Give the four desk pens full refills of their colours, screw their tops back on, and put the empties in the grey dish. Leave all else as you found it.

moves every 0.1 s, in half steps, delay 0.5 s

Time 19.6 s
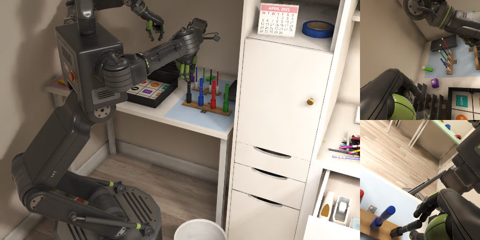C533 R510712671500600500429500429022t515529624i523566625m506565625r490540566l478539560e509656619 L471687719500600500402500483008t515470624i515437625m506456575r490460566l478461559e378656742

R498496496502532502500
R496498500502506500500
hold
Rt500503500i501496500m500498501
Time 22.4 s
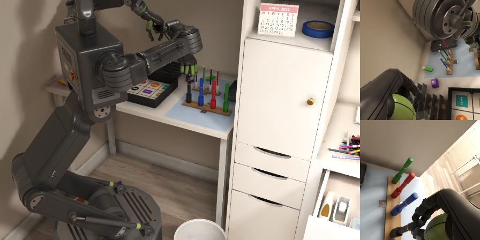C533 R510712671499600500572500431006t515536624i524557625m506557624r490541557l478541551e511650616 L471687719500600500402500483008t515470624i515437625m506456575r490460566l478461559e378656742

R500498498502382502500
R500498498502386502500
R500498498502418500500
R500498498502464500500
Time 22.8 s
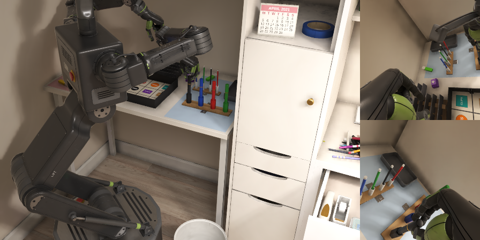C533 R510712671500600500599500513006t515536624i524557625m506557624r490542556l478541551e519643600 L471687719500600500402500483008t515470624i515437625m506456575r490460566l478461559e378656742

hold
hold
hold
hold
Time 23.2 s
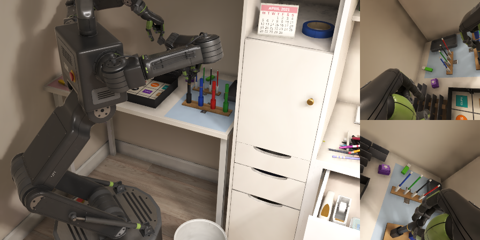C533 R510712671500600500556500583006t515536624i524557625m506557624r490542556l478541551e525643582 L471687719500600500402500483008t515470624i515437625m506456575r490460566l478461559e378656742

R502498498500508502500t501510497i499495499m500496499r500501500
R500498498500522500500t500502500i500499500m500499500r500501500
R500498498500560500500t500498500i500502500m500502500r500499500
R500500498500600500500t500497500i500504500m500504500r500499500
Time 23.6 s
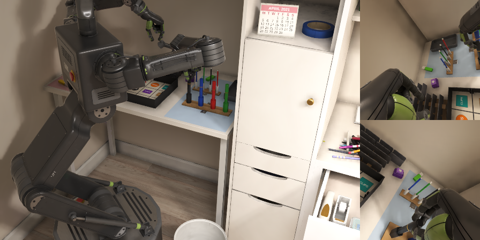C533 R510712671501600500549500587006t514536624i524557625m506557624r490542556l478541551e525643581 L471687719500600500402500483008t515470624i515437625m506456575r490460566l478461559e378656741

R500500498500618500500t501496500i500505500m500505500
R500498498500622498500e461502603
R500496498498622498500t500498500
R498496498498622498500t500498500i500502500m500501500r500500503l500500503
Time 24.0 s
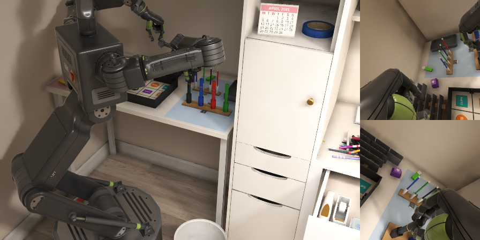C533 R510712671500600500560500580008t514535624i524557625m506558625r490543556l478541551e524643585 L471687719500600500402500483008t515470624i515437625m506456575r490460566l478461559e378656741

R498498496500622500500m500501500r500499504l500499503e458544579
R498498496500620500500i499502500m500501500r500499507l501498506
R500498496498620500500m500501500e458516555
R498498496498620498500r500500504l500500503e454492553
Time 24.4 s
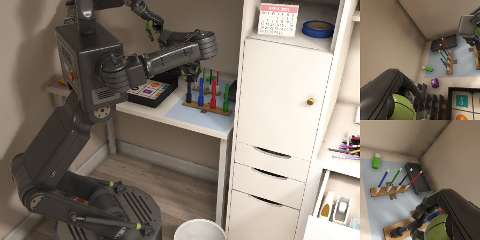C533 R510712671500600501600500507017t515531624i524562625m506563625r490542556l478541551e517644605 L471687719500600500402500483008t515470624i515437625m506456575r490460566l478461559e378656742

R498496498500620498500l500500502e460490543
R500496498502620500500t501499500r500500502e475500525
R502496498502620500500
R500498496500620500500t500499500
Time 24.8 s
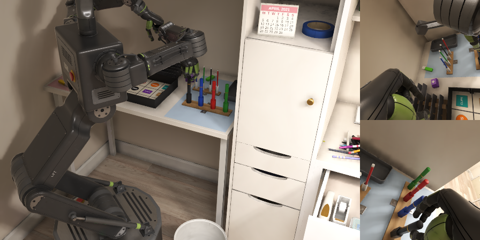C533 R510712671499600500567501426020t514529624i524564625m506564625r490540562l479540556e509651619 L471687719500600500402500483008t515470624i515437625m506456575r490460566l478461559e378656742

R500498496500620500500l500500501
R502500496500620500500
R500498496500620500500
R498498496500614500500
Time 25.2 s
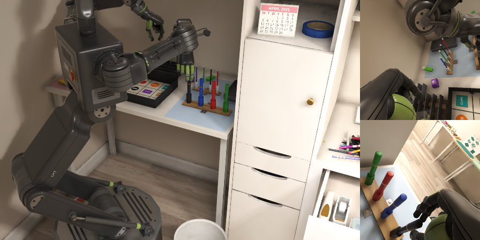C533 R510712671500600500484500401021t515529624i523565625m506565625r490540566l479539559e503651625 L471687719500600500402500483008t515470624i515437625m506456575r490460566l478461559e378656742

R498496496502572502500
R498496496502526502500
hold
hold
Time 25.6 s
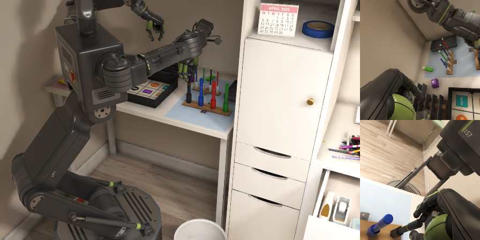C533 R510713671500600499413500450022t515528624i523565625m506565625r490540566l479539560e512655615 L471687719500600500402500483008t515470624i515437625m506456575r490460566l478461559e378656742

R500498498
hold
Rt500504500i500496500m500496500
R502498496500498498500
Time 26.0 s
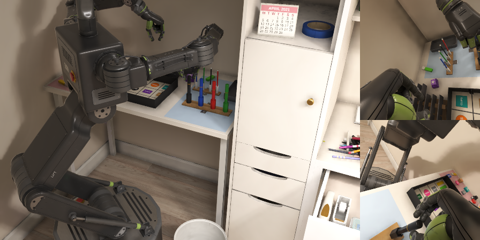C533 R510712671499600500400499492022t515528624i523565625m506565625r490540566l479539560e518655606 L471687719500600500402500483008t515470624i515437625m506456575r490460566l478461559e378656741

R500498496500496498500t500504500i500496500m500495500
R500498498500494500500t500504500i500496500m500495500
R500498498500494500500i500496500
R500498498500492500500i500499500m501500500
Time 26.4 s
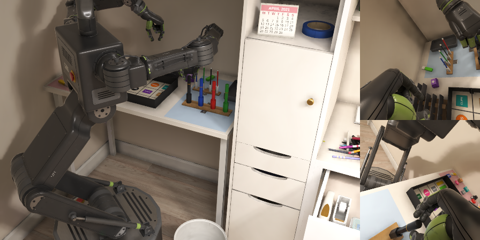C533 R510712671499600500400499491021t515528624i523565625m506565625r490540566l479539560e518655606 L471687719500600500402500483008t515470624i515437625m506456575r490460566l478461559e378656742

R498498496502466500500t501506498i500499499m500498498r500500499l500500499
R498500498502422500500t501513496i499496498m500494497r500500497l500500497
R498500498500390500500t502516494i499493497m499492496l501500497
R496498498500380498500r500500497
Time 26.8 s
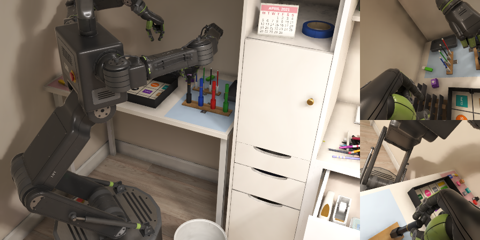C533 R510712671500600499401500488011t515533624i523559625m506559625r490540566l479539560e517655607 L471687719500600500402500483008t515470624i515437625m506456575r490460566l478461559e378656742

R498498496500380498500t501515495i499492498m500492497r500500497l501501498e451474550
R499498494500378500500l500500498
R499498494498378500500m500493498r500500497l500500498e487476509
R501498494498380498500l500500498e509492491
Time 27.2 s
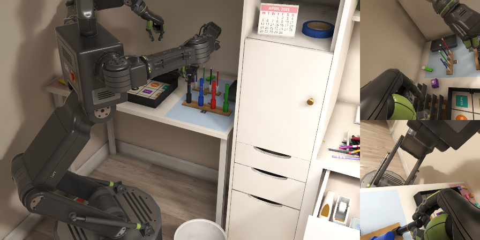C533 R510713671500600501413500451007t515536624i523558625m506558624r490540564l478539558e509655619 L471687719500600500402500483008t515470624i515437625m506456575r490460566l478461559e378656741

R502500496500380500500t501516494r500500497l500501498e525502475
R502500496500380500500e536506460
R500498498500380500500i498494498m500494497r499501498l500501498e539500451
R500498498502380500500e536474448
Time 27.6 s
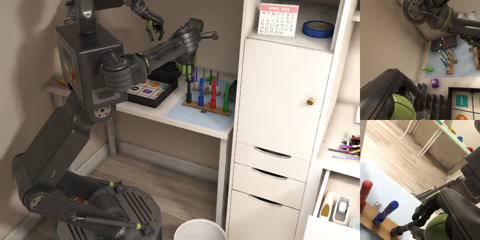C533 R510712671500600500484500401006t516535624i524557625m506556624r490540561l479540555e503650625 L471687719500600500402500483008t515470624i515437625m506456575r490460566l478461559e378656742

R502500498502380500500
R502500498500380500500r500501499l500501499
R500500498500380500500
R500500498500380502500
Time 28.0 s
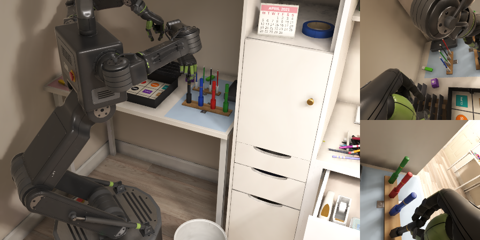C533 R510712671500600500567500426006t516535624i524557625m506556625r490540558l479541553e510650617 L471687719500600500402500483008t515470624i515437625m506456575r490460566l478461559e378656742

R500500498500382502500
R500500498500384502500
R500498498502406502500t500516494i499493497r500501499
R500498498502450502500
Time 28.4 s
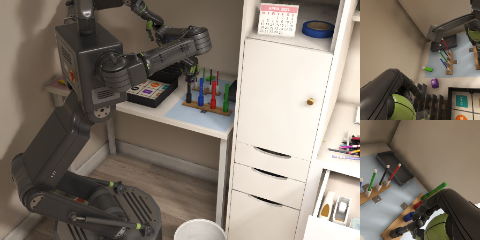C533 R510712671501600500600499506006t516536624i523557625m506556625r490542556l478542551e519643601 L471687719500600500402500483008t515470624i515437625m506456575r490460566l478461559e378656742

hold
hold
hold
R500498498500508500500t500509497i499497499m500496498
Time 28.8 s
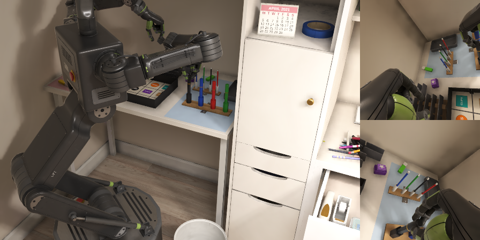C533 R510712671501600499560500580006t516536624i523558625m506557625r490542556l478542551e525642582 L471687719500600500402500483008t515470624i515437625m506456575r490460566l478461559e378656741

R500498498500522500500t500501500i500499500m500499500
R498500498500560500500t500498500i500502500m500502500
R500500498500600500500t500496500i500504500m500504500
R500500498500618500500t500495500i500506500m500507500r500499502l500499501
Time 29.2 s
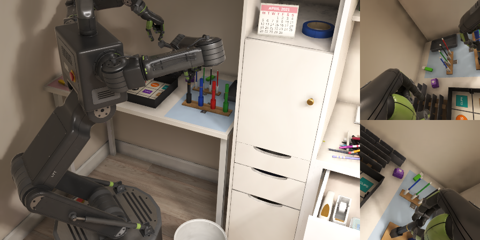C533 R510712671500600500549500587006t515536624i524557625m506557625r490543555l478542551e525642581 L471687719500600500402500483008t515470624i515437625m506456575r490460566l478461559e378656741

R500498498500622498500t501495500i500505500m500506500r500499504l501498503
R500498498498624498500r500498507l501498506
R500498498498622498500t500499500r500499506l500499504e452516592
R500496496500622498500e458538575
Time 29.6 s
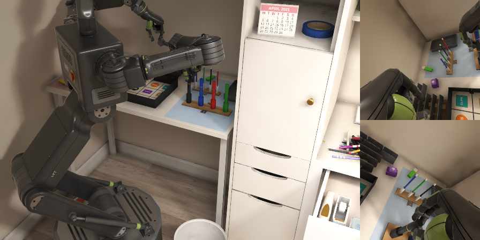C533 R510712671500600500574500568010t515533624i524559625m506558625r490543555l478542551e523643590 L471687719500600500402500483008t515470624i515437625m506456575r490460566l478461559e378656741

R498496496500622500500r500500502l500500502
R497500494498620500500r500500502e458522557
R500500496498620500500r500500502e455492551
R500496498500620498500r500500502l501500501e460488541
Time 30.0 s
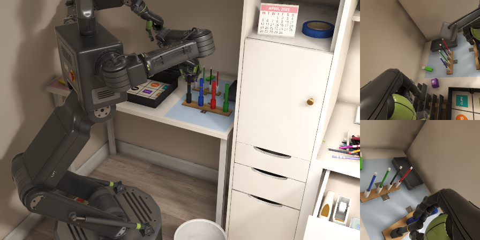C533 R510712672500600500599500484021t515528624i524564625m507565625r490541561l479540555e514646610 L471687719500600500402500483008t515470624i515437625m506456575r490460566l478461559e378656742

R500496498502620498500e473498527
R500496498502620500500l500500501
R500498498502620500500l500499501
R500500496500620500500
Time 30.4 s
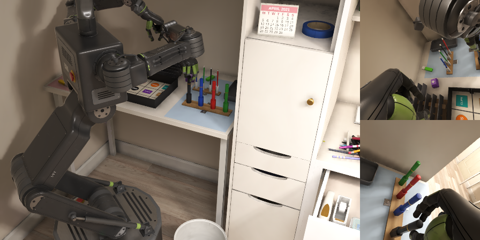C533 R510713671500600499549499413021t515528624i524564625m507565625r490540565l478540558e506651622 L471687719500600500402500483008t515470624i515437625m506456575r490460566l478461559e378656742

R502500496500620500500
R500498496500620500500
R498496496500612502500
R498496496502572502500
